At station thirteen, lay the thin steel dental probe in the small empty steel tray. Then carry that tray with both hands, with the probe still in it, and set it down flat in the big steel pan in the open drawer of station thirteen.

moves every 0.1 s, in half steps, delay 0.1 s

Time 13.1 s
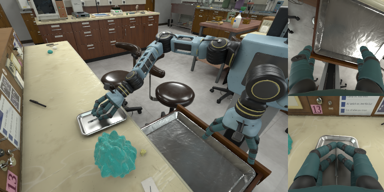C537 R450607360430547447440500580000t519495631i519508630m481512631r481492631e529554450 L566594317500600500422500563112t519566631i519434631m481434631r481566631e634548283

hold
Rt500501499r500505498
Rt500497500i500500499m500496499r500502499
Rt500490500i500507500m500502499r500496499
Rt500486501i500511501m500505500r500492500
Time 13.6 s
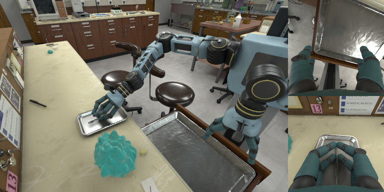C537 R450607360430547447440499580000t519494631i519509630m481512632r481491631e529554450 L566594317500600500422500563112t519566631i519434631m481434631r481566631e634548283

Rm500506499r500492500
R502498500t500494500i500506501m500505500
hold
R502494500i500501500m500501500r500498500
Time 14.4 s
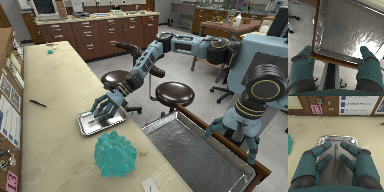C537 R450605361430547447440500580020t519482631i519518631m481517631r481482631e529554450 L566594317500600500422500563112t519566631i519434631m481434631r481566631e634548283

R517476509490518486500
R525480510483528477500
R530484515478536470500
R534488518475542464500
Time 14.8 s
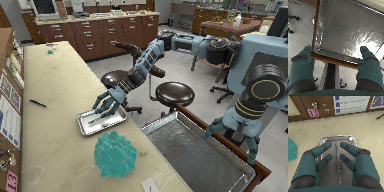C537 R453602362429551452451512586019t519483631i519517631m481517631r481483631e530553452 L566594317500600500422500563112t519566631i519434631m481434631r481566631e634548283

R536490518474544461500
R536492518474546461500
R535492520474546461500
R535494520474546461500
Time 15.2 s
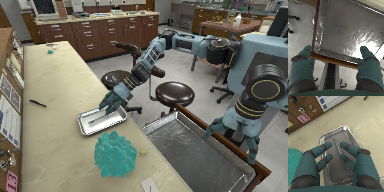C537 R458601366430560462480534592019t519483631i519517631m481517631r481483631e531551453 L566594317500600500422500563112t519566631i519434631m481434631r481566631e634548283

R535496520474546461500
R535500520472546461500
R533504520472546461500
R533506520474546461500
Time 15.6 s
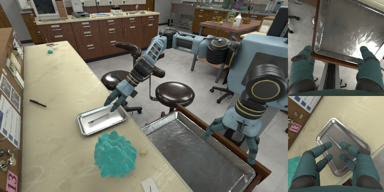C537 R464601369436571470515550586019t519483631i519517631m481517631r481483631e532550454 L566594317500600500422500563112t519566631i519434631m481434631r481566631e634548283

R533506520474546459500
R535506520474544459500
R535508522474544461500
R531508519475540466500
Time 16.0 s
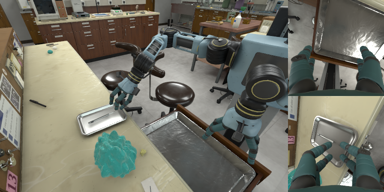C537 R470602373447581474549554568019t519483631i519517631m481517631r481483631e533550455 L566594317500600500422500563112t519566631i519434631m481434631r481566631e634548283

R528506517479536468500
R520504513484528475500
R515502508488520484500
R509500506493510491500
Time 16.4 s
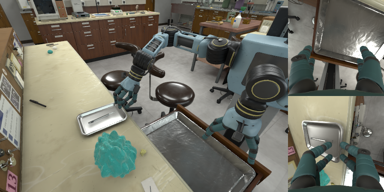C537 R474604376456586474571551549019t519483631i519517631m481517631r481483631e535549457 L566594317500600500422500563112t519566631i519434631m481434631r481566631e634548283

hold
hold
hold
R502504500
R500512500t500505499i500492498m500492498r500508498
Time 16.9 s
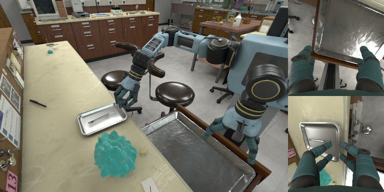C537 R475604376458587473574550546019t519483631i519517631m481517631r481483631e535548458 L566594317500600500422500563112t519566631i519434631m481434631r481566631e634548283

R500522500t500502500i500498500m500498500r500502500
R498528500t500507498i500490497m500490497r500510497
R496528497t500500501i500500501m500500501r500500501
R497524495t500499501i500502501m500502501r500498501
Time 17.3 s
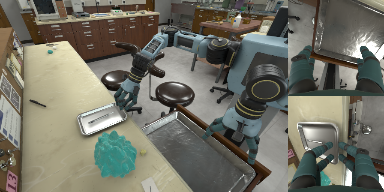C537 R475607376458587473574550546011t519486630i519513630m481513630r481487630e535549457 L566594317500600500422500563112t519566631i519434631m481434631r481566631e634548283

R497516495
R498510498
Ri500504501
Rm500504502
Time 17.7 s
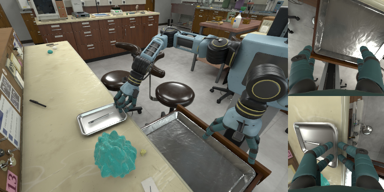C537 R474610376458587473573550546010t519485631i519512630m481512630r481486631e534549456 L566594317500600500422500563112t519566631i519434631m481434631r481566631e634548283

Ri500506502m500505502
Rm500506502
Ri500507503m500507503
Rt500505500i500501502m500500502r500505500
Ri500499502m500499502
Rt500506500i500498501m500498501r500505500
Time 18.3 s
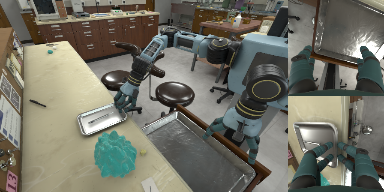C537 R474610376458587473573550546009t519486631i519511630m481511630r481486631e534549456 L566594317500600500422500563112t519566631i519434631m481434631r481566631e634548283

R500506500t500506500i500498501m500498501r500505500
Rt500506500i500498501m500498501r500505500
Rt500505498i500496499m500496499r500507497
Rt500515491i500482490m500481489r500522487
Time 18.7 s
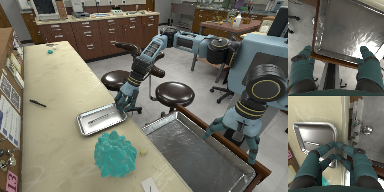C537 R474611376458587473573550546000t519492632i519507630m481507630r481491632e534549456 L566594317500600500422500563112t519566631i519434631m481434631r481566631e634548283

Rt500524484i500469478m500469477r500534475
R502502500t500526482i500467474m500466473r500537471
Rt500525483m500467474r500536472
Rt500524484
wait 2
R505500505502496500500 L498498502502500502500t500488500i500512500m500512500r500488500
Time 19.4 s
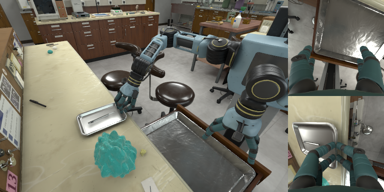C537 R473611375458587473573550546000t519493630i519505629m481505629r481493630e533549456 L566594317500600500422500563112t519566631i519434631m481434631r481566631e634548283

R507500509502492500500 L493498503
R510500516500482500500 L485498508503500507500t500489500i500511500m500511500r500489500
R513500522500474500500e523496524 L478498511505498509500t500489499i500510499m500510499r500490499
R515500531500464500500 L471498516508498511500t500489500i500511500m500511500r500489500
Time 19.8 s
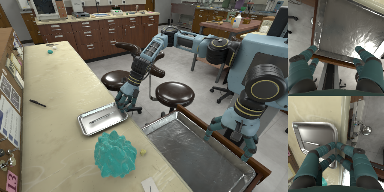C537 R474611377460587471570550551000t519493630i519505629m481505629r481493630e535549457 L564594318498600501422498563092t519554631i519446631m481446631r481554631e633548283

R519500533500458500500 L465500517510498512500t500489500i500511500m500511500r500489500
R519498535500454500500 L463500516510498514500t500488500i500512500m500512500r500488500
R517498535500452500500 L461500518510500514500t500488500i500511500m500511500r500489500
R515498533500452500500 L461498518510498514500t500488500i500511500m500511500r500489500
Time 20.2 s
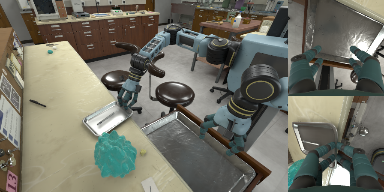C537 R477611382468587462556550566000t519493630i519505629m481505629r481493630e540547462 L558594321491599507422489561064t519539631i519459631m481459631r481542631e632550285

R513498530500452500500 L461500518510498514500t500488500i500512500m500512500r500488500
R512500526500452500500 L461500518510498514500t500488500i500512500m500512500r500488500
R510500524500452502500 L461502518510498516500t500488500i500512500m500512500r500488500
R509500520500452502500 L463504518510498516500t500495500i500512500m500512500r500488500
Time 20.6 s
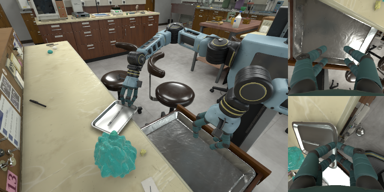C537 R479611387481587454535550579000t519493630i519505629m481505629r481493630e543546465 L550594324484598513422479560037t519524631i519472631m481472631r481528631e629551287

R507500517502452502500 L463504518510498516500t500495500i500506500m500506500r500494500
R506498513502452500500 L461504518510498514500t500498500i500506500m500505500r500494500
R503498509500452500500 L461504518510498514500t500494499i500507498m500507498r500493498
R499500504500454500500 L461506518510498514500t500499500i500502500m500502500r500498500
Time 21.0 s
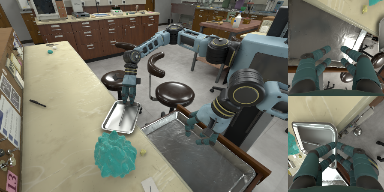C537 R480611390494587451511550586000t519493630i519505629m481505629r481493630e543547465 L543595327476595518424470557022t519518631i519481631m481480631r481519631e627553289

R498500500500454500500 L463506518510498516500m500501500
R497500495500454500500 L461506518510498516500
R493500491500452500500 L461506518510500514500t500501500
R490500484500452500500 L461508518510500514500
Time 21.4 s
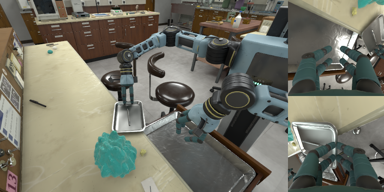C537 R480611390508587451487550586000t519493630i519505629m481505629r481493630e538550461 L535596331467592523426460555019t519517631i519482631m481482631r481518631e625556291

R487500480500452502500 L461510518510498514500
R486498473500454502500 L461510518510498516500
R485500469502454500500 L463510518510498514500
R481500465502454500500 L463510518510498514500
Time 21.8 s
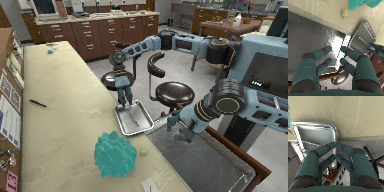C537 R478611387521586455463550578000t519493630i519505629m481505629r481493630e531552454 L528598334460587528429451551020t519518631i519482631m481482631r481518631e622559295

R478500460500454500500 L463512518510498514500
R473500453500454500500 L461514518510498516500
R470500449500454502500 L461514516510498516500
R472500447502458502500 L465512515510498514500
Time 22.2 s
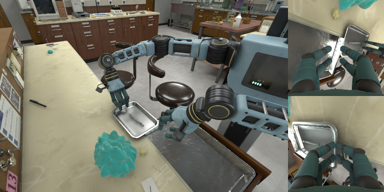C537 R473611380534586462443551565000t519493630i519505629m481505629r481493630e523556440 L520600337453582533433443548020t519518631i519482631m481482631r481518631e620562298

R475500452502462502500 L470510513508498511500
R482500463502472502500 L478506513507498509500
R488500474500480502500 L487504508
R494500487 L493502505
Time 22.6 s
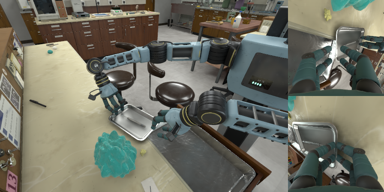C537 R469611372541586471430550551000t519493630i519505629m481505629r481493630e517559422 L515602339448577536436437544020t519518631i519482631m481482631r481518631e618564302

R499500494
Rt500523486
L504498501
hold
hold
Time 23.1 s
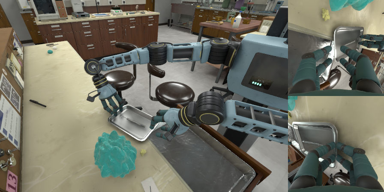C537 R469611371541587472428550549000t519493630i519505629m481505629r481493630e516559417 L514602340447577536437436544020t519518631i519482631m481482631r481518631e618565303

L498506502t500499500i500501500m500501500r500499500
L493516507t500495498i500508497m500508497r500492497
L486528510500502502500t500497500i500503500m500503500r500497500
L481534515t500494498i500510497m500509497r500490497
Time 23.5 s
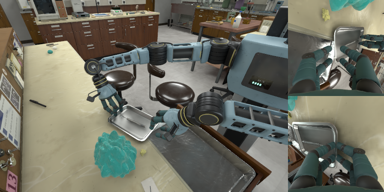C537 R469611371541587472428550549000t519493630i519505629m481505629r481493630e516559417 L513603340447577536437436544017t519516631i519484631m481484631r481516631e617565304

L482534513t500502501i500499501m500498501r500501501
L486530512t500501501i500498501m500498501
L492522513500502500500e488486526
L497514508500500500500e488472514
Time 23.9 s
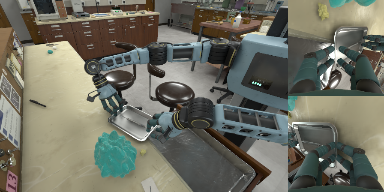C537 R468611371541587472428550549000t519493630i519505629m481505629r481493630e516559417 L510609342447577537438436544011t519515631i519488630m481487630r481513630e615567310

L500506500e493472505
hold
hold
hold
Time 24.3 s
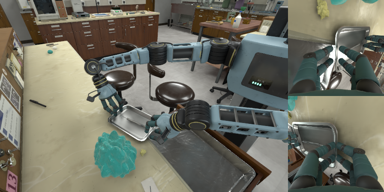C537 R468611371541587472428550549000t519493630i519505629m481505629r481493630e516559417 L509611343447577537438436544013t519515631i519486631m481486631r481514631e614563311

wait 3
L504498501
hold
hold
L504498501t500495500i500505500m500505500r500495500
hold
Lt500494500i500505500r500495500
Lt500494500i500505500m500505500r500495500
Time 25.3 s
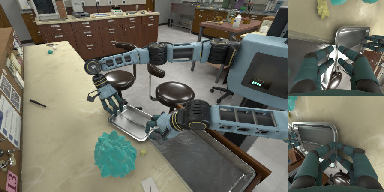C537 R468611371541587472428550549000t519493630i519505629m481505629r481493630e516559417 L509611343447577537438436544007t519511631i519488631m481488631r481512631e614563311

Lt500499500i500505500m500505500r500500499
Li500505500r500501500
Lt500493497i500507497m500506497r500492497
Lt500481491i500520488m500520488r500475487
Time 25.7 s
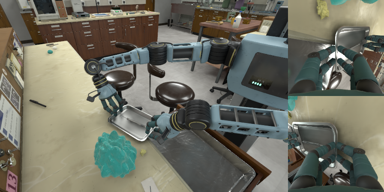C537 R468611371541587472428550549000t519493630i519505629m481505629r481493630e516559417 L509611343447577537438436544001t519510632i519493631m481493631r481511631e614563311

L504498501t500473484i500532476m500531477r500463475
Lt500472481i500535471m500534473r500462471
Li500534473m500533474
Lt500473482
Lt500473483
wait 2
R502496502 L504494499
R502492502r500536471 L504490499
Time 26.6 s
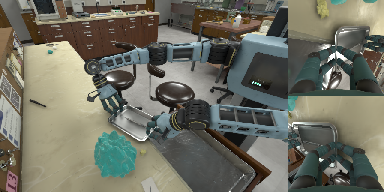C537 R469611371541587472428550548000t519493630i519505629m481505629r481493630e516559417 L509611343448577537437436544000t519507631i519495630m481496629r481508631e614563311

R502486502 L504484499
R504482503 L504480499
R504480503 L506480499
R504484503 L506482501
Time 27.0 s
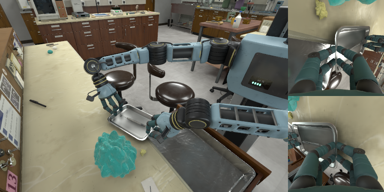C537 R468610371541587472428550548000t519493630i519505629m481505629r481493630e516558417 L509610343448577537437436545000t519507631i519495630m481495629r481508631e614562311

R502490502
R502494502
L504496499
hold
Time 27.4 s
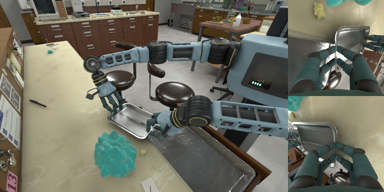C537 R468608371541587472428550548000t519493630i519505629m481505629r481493630e516558417 L509608343448577537437436545000t519507631i519495630m481495629r481508631e614561310

hold
R510498504 L512496498500502500500
R522498503500504500500 L519496495500504500500
R538498504500510500500 L532498491500508500500
R556498505500514500500 L545498487502512502500
